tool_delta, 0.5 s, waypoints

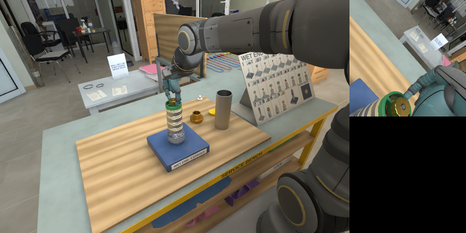R -25 273 505, 1 100 -1, -53 2 85, 22, tips 13 15 104, 13 62 105, 5 37 61. Base. Camera 1273, -4 56 83, 100 7 0

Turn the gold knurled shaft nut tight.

R499502499498499369501t499500500i500500500m500500500 B500500500
